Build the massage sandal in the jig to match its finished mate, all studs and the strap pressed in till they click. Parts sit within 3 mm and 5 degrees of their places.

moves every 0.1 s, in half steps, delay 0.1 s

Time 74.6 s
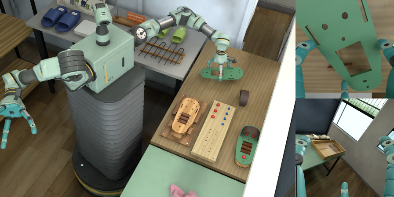C547 R386729415519507402402501481142t500418647i571541647m429541647e435692466 L613841623516599502506502400130t500578647i562464648m440465648e552769667

L426474397488462478500
L424476396487464480500
L423480395484464485500
L423482395483466489500
L423484395482466495500
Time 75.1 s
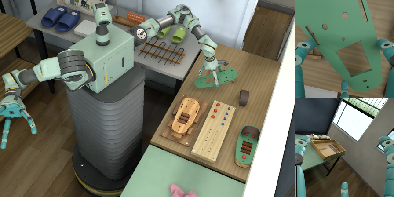C547 R386729415519507402402501481142t500418647i571541647m429541647e435692466 L600837604528596500529492405130t500578647i562464648m440465648e553770666

L424486396481468500500e537540450
L425488395479468503500e539540447
L427490396477470506500
L424492396476470511500
L426492397476470515500
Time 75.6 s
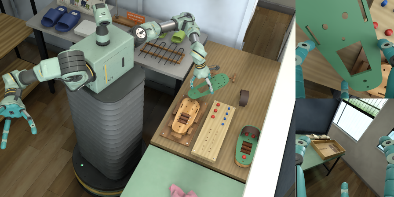C547 R386729415519507402402501481142t500418647i571541647m429541647e435692466 L586836583528596493549479415130t500578647i562464648m440465648e560778656

L426494397480468520500
L427498396484466525500
L427500396492464528500
L429502397497464527500
L431504401503462525500
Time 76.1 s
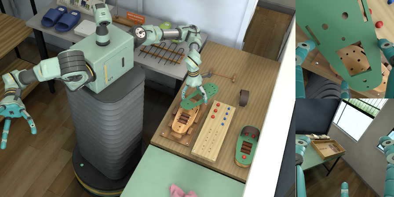C547 R386729415519507402402501481142t500418647i571541647m429541647e435692467 L569835560514598487573481434130t500578647i562464648m440465648e568789636

L433508404508462524500e532524366
L438510412510460521500e528506373
L446512422512460518500e521498380
L454514435513460513500e513498399
L464516448512464510500e505504415
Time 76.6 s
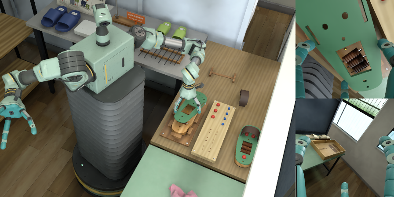C547 R386729415519507402402501481142t500418647i571541647m429541647e435692467 L558838544503600495588495454130t500578647i562464648m440465648e573792612

L476512468508474505500e503500444
hold
hold
hold
hold
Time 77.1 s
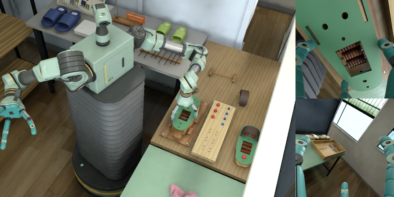C547 R386729415519507402402501480142t500418647i571541647m429541647e435691467 L554840538500600500594500467130t500578647i562464648m440465648e573792605

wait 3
L501498503
hold
hold
L500510504499500502500
L500522504499502502500
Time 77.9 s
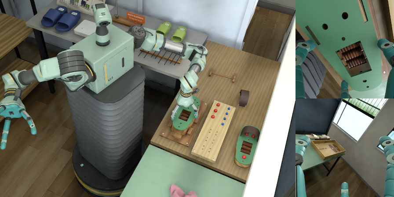C547 R386729415519507402402501481142t500418647i571541647m429541647e435691467 L555840538500600500594500466130t500578647i562464648m440465648e573792605

L500528504
L498526503
L499522502
L497520501
hold
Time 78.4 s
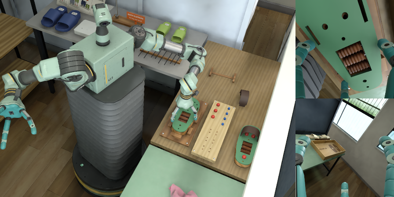C547 R386729415520507402402501480142t500418647i571541647m429541647e435691467 L555846539499600500594501465130t500578646i562464648m440465648e572795606

L499508502
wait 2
Lt500494502i499504501m500503500
Lt500498501i500501500m500501500
Lt500501500i501500500m499500500
Lt500502500i502499500m498499500
Lt500503500i503499501m497499501
Lt500504500i504498501m496498501
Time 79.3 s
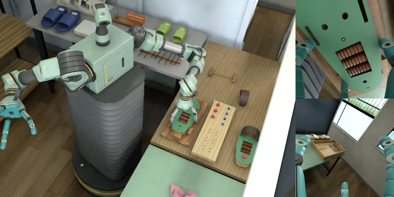C547 R386729415520507402402501480142t500418647i571541647m429541647e435691467 L555847539499600500594501465138t500581646i565462648m436463648e572796606

Li506498500m493497500
Lt500501500i505498499m494497499
Lm496498498
hold
Lt500499500m499499499
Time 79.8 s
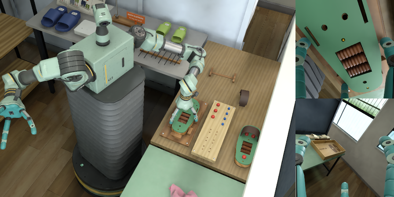C547 R386729415520507402402501480142t500418647i571541647m429541647e435691467 L555847539499600500594501466142t500583646i571459647m430460647e572796606

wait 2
L499490502
L499484502
L499476502
L499474502
L499474502
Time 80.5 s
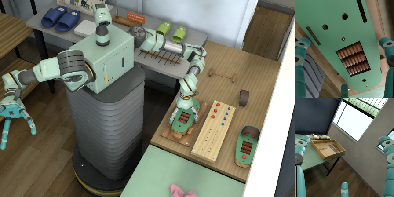C547 R386729415519507402402501481142t500418647i571541647m429541647e435691467 L555845539499600500594500466142t500582646i571459647m429459647e573794606

L499476502
L502476504496500500500
L505476503491500496500t500495500i497502499m503502500
L508476505487500494500t500487500i490506499m510506500
L508478505485500493500m510506500
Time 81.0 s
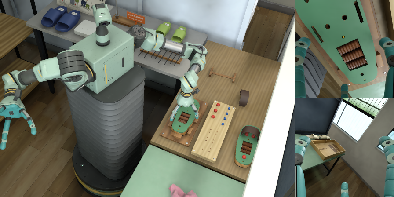C547 R386729415519507402402501480142t500418647i571541647m429541647e435691467 L555840539501600496594498466138t500576647i566462647m433461647e573792608

L511480505485500493500t500490500i491505500m509506500
L511484505485500493500t500494500i490506500m509505499
L511484505485500493500t500495500i489506500m509505499
L513486506485500493500t500495500i490506500m510506500
L513486506485500493500t500494500i490506500m511506500
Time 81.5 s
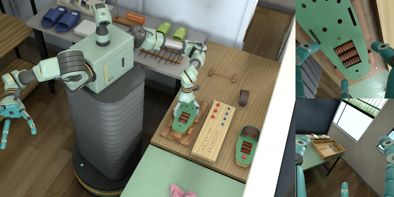C547 R386729415519507402402501481142t500418647i571541647m429541647e435691467 L558837539505599487594491466108t500564647i552470647m447469646e573792614

L515486507485500493500t500493500i489506500m511507500
L515486507485500493500t500492500i490506500m510506500
L516486505487500491500t500492500i490506500m510506500
L518488505487500491500t500491500i490506500m510506500
L518488505488500490500t500491500i489506500m510506500
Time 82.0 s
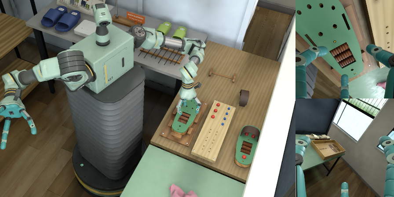C547 R386729415520507402402501480142t500418647i571541647m429541647e435691467 L561834540511597477593482468075t500552647i537479647m463479647e572792620

L520488506488498490500t500490500i489506500m510506500
L522488507488498490500t500488500i489506500m510506500
L523488508488498490500t500488500i490506500m510506500
L526490507490500489500t500488500i495503500m504502500
L531490508490500489500t500488500i496502500m505502500
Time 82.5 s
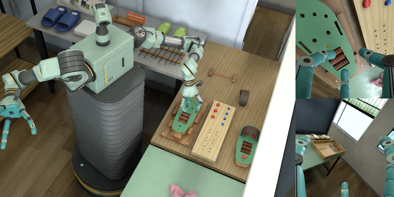C547 R386729415520507402402501480142t500418647i571541647m429541647e435691467 L566832541518593469591473470042t500535647i522487647m477487647e570792626

L536492507493500488500t500491500i499501500m501500500
L541492507494498491500t500493497i487507495m513507495
L542494508497498493500t500497500i499501500m502501500
L542496508499498494500t500492497i490506496m509506496
L544498509t500482493i482511489m518511489
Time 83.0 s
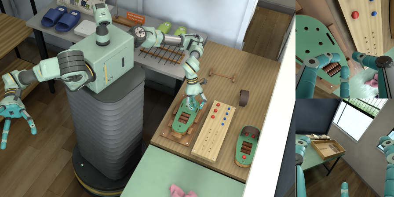C547 R386729415520507402402501480142t500418647i571541647m429541647e435691467 L575831542523591466590466472025t500524646i516491645m484490645e569791630

L542502508502500497500t500500501i501499500m499500500
L542502508504500498500t500505503i510494504m492495504
L542506508506500499500
L543506507507500500500
L543510507508500503500i503498501
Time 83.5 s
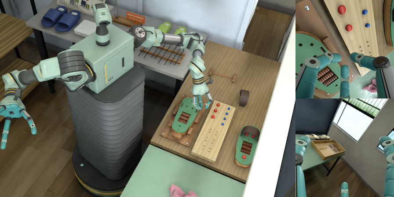C547 R386729415520507402402501480142t500418647i571541647m429541647e435691467 L583832543525591468589466471027t500523646i518490646m482490646e569790631

L542512506508498503500
L541516507506498502500
L536518507506498502500
L533522507
L532526506
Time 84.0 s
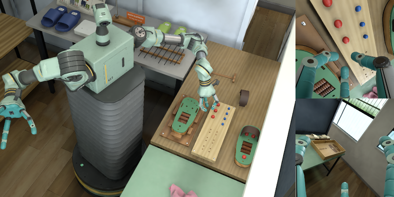C547 R386729415520507402402501480142t500418647i571541647m429541647e435691467 L591836544523593473590469470029t500523646i520489646m481489646e570790630

L529532507499500497500
L523532505498500496500
L514524504
hold
L502502501498500499500
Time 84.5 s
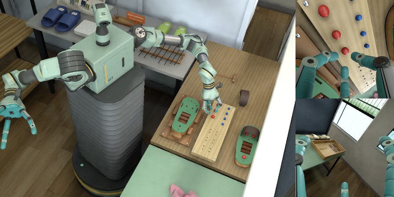C547 R386729415520507402402501480142t500418647i571541647m429541647e435691467 L596842545524593473590468470029t500523646i520489646m481489646e569793630

L499498502
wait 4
L497496501
hold
hold
L502504497509500508500
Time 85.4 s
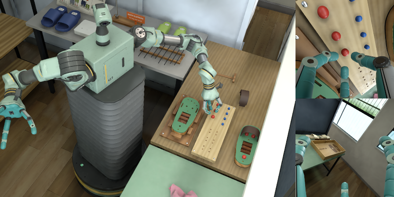C547 R386729415519507402402501481142t500418647i571541647m429541647e435691467 L597842545524593472590468470029t500523646i520489646m481489646e569793631

L507510490520500517500
L510514485529500526500
L512516482534500529500
L512516482535502530500
L510518485534502529500
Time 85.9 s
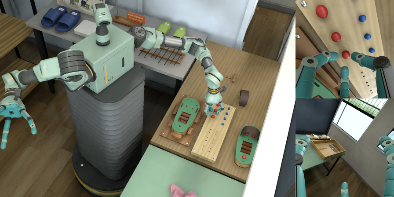C547 R386729415519507402402501480142t500418647i571541647m429541647e435691467 L599846543507599492594491466030t500523646i520489646m481489646e573790617

L505522489525500521500
L502526494
L501522498
L499512502
hold
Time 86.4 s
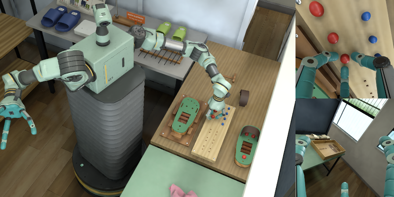C547 R386729415520507402402501480142t500418647i571541647m429541647e434691467 L599850541500600500594500466029t500523646i520488646m481489646e574790608

hold
Lt500496500i497502500m503502500
hold
Lt500496500i496502500m503502500
Lt500496500i496502500m504502500
Lt500496500i496502500
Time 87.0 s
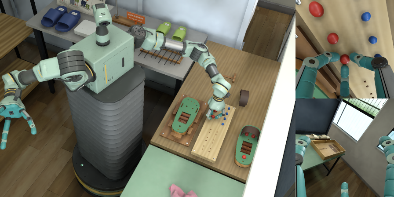C547 R386729415519507402402501481142t500418647i571541647m429541647e435691467 L599850541500600500594500466022t500519646i516490646m484491646e574790608

Lt500496500i496502500m504502500
Lt500499499i499501499m501501499
Lt500496498i495503497m505503497
Li494504497m505503497
Lt500495498
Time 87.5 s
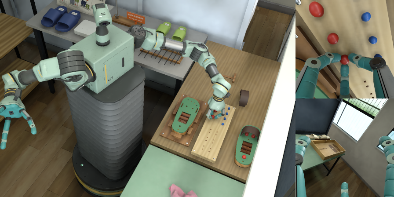C547 R386729415519507402402501481142t500418647i571541647m429541647e435691467 L599850542500600500594500466017t500517646i514491646m487492645e574790608

hold
hold
L497488501
L497474501
L499462502
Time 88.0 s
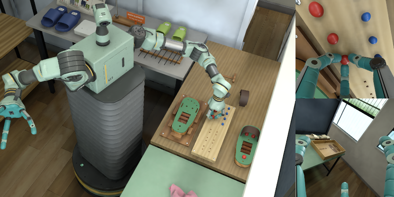C547 R386729415519507402402501480142t500418647i571541647m429541647e435691467 L599849541500600500594500466016t500516646i514492646m487492645e574789608

L497456501498500499500t500496499i496503498m503502499
L483456496489500491500t500497499i497503498m502501499
L468458491480500483500
L452462486470500476500m503501499
L443466482465500473500
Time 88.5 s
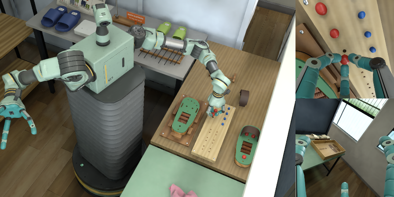C547 R386729415519507402402501480142t500418647i571541647m429541647e435691467 L596841540507599492594490466016t500516646i514492646m487492646e574787613

L433472475460502474500
L423474472460502477500
L409478465463502483500e481544526
L397478457472502492500
L387484451484502502500
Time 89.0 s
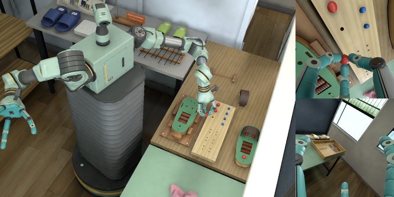C547 R386729415519507402402501481142t500418647i571541647m429541647e435692467 L583837534521593469590469470016t500516646i514492646m487492646e571794622

L386488448500502512500
L394494450516502520500
L408498455528502523500e518474388
L422502462537500524500t500496498i496503498m503503498e516460379
L434504467542500523500t500497499m503502499
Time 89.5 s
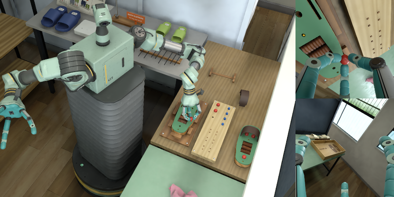C547 R386729415519507402402501481142t500418647i571541647m429541647e435692467 L560836523511596476593482468016t500516646i514492646m487492646e573793604

L442510472542500520500i497503499m502502499
L449512476540500516500
L467510485528500511500
L481504492i497503498
hold
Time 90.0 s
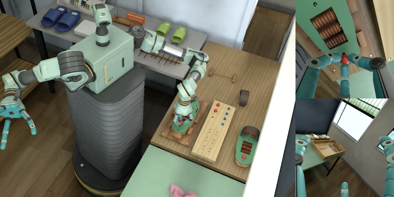C547 R386729414519507402402501481142t500418647i571541647m429541647e435692467 L551838519500600500594500466016t500517646i514492646m487492646e573789586

hold
hold
hold
hold
L502506501498500496500
L503514502496500495500
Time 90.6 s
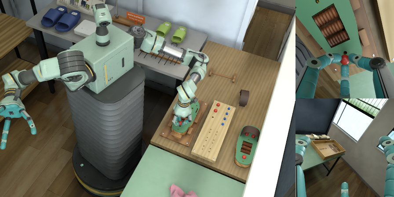C547 R386729415519507402402501481142t500418647i571541647m429541647e435692467 L550838519500600500594500466016t500517646i514492646m486492646e572789585

L502520504e500502504
L501522503e501500506
L501522503
L499522502
hold
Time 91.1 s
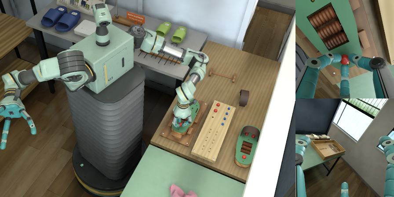C547 R386729415519507402402501481142t500418647i571541647m429541647e435691467 L551843519502600499594498466016t500517646i514492646m486492646e572790586

L499508502
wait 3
Lt500498499i499501499m501500499
Lt500499500i500500501m501500500
Lt500502500i501499500m499499500
Lt500503500i502499500m497499500
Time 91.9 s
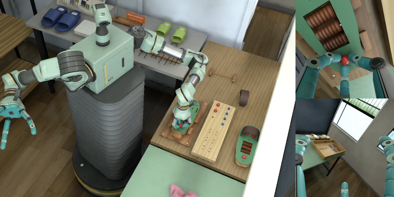C547 R386729415519507402402501480142t500418647i571541647m429541647e435691467 L551844519502600499594498466019t500518646i515491646m486491646e572790586

Lt500504500i503499499m497499500
Li502499500
Lm498499500
Li501499501m498499501
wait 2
Lm499499500
Li501500500
L501498503
hold
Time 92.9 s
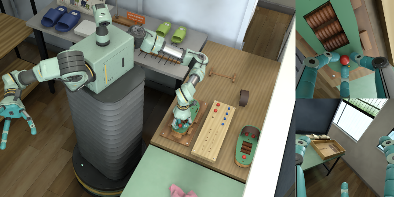C547 R386729415520507402402501480142t500418647i571541647m429541647e435691467 L551844519502600499594498466026t500521647i518490646m481489646e572790586

hold
L503482507497500498500t500502500i502499500m499499500
L508466510493500496500
L520460520480500490500
L534466532469500485500
L547474545460500481500
L561480554458500480500
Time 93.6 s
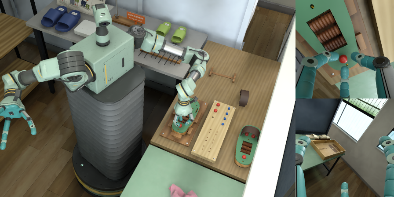C547 R385729414520507402402501480142t500418647i571541647m429541647e435691467 L555839522508599488593489466030t500523647i520489646m481488646e574789597

L577484564461500479500
L591490573466500478500
L603494581478500479500
L608496584490498482500
L612500584504498486500
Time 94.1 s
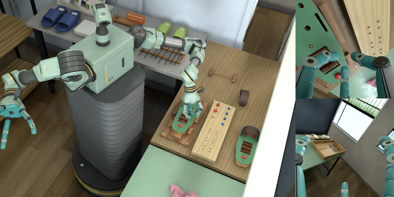C547 R386729415520507402402501480142t500418647i571541647m429541647e435692467 L572836534521591465590468471030t500523647i520489646m481488646e571790626

L615504584513496492500
L613512583517498496500
L609518578516498498500
L591524566511498498500
L569524552505498496500
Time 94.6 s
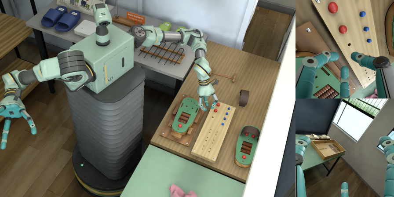C547 R386729415520507402402501480142t500418647i571541647m429541647e435692467 L597839552526593474589467470030t500523647i520489646m481488646e569785637

L540518533
hold
hold
hold
hold
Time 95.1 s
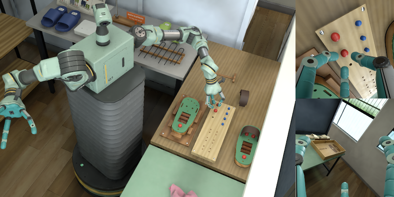C547 R386729415519507402402501480142t500418647i571541647m429541647e435692467 L602842556528593474589465470030t500523647i520489646m481488646e568785640

hold
hold
L497498498
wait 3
L497496501
hold
hold
L502502497509500508500
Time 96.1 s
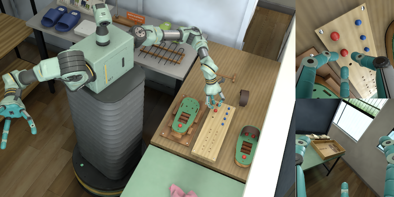C547 R386729415519507402402501480142t500418647i571541647m429541647e435692467 L602842556528593474589465470030t500523647i520489646m481488646e568786639

L507508493519500519500
L510514488526500529500
L513516484530500534500
L510518485532500535500
L509518487532500532500
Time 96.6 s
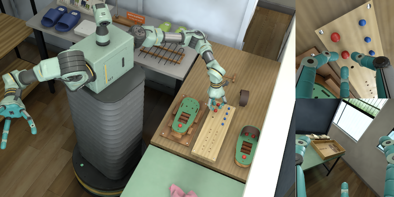C547 R386729415519507402402501480142t500418647i571541647m429541647e435692467 L604846554508599492593490466030t500523647i520489646m481488646e572785626

L504522491523500524500
L502526494
L498522499
L499512502
hold
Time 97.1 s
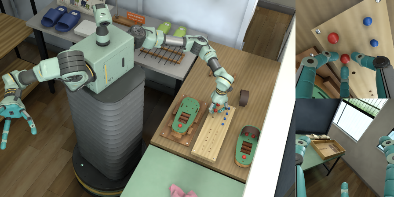C547 R386729415520507402402501480142t500418647i571541647m429541647e435691467 L604850553500600500594500465030t500523646i520489646m481488646e574785617

hold
hold
Lt500495500i496502500m504502500
hold
Lm504503500
Lt500495500i496502500m504503500
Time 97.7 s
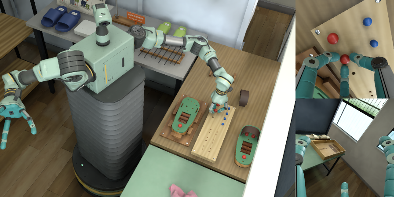C547 R386729415519507402402501481142t500418647i571541647m429541647e435692467 L604850553500600500594500465022t500519647i517490646m484490646e574785617

Lt500495500i496502500m504503500
Lt500496500i496502500
Lt500498499i498502499m502501499
Lt500495497i494504496m506503496
hold
Lt500493498i493504497m507504497
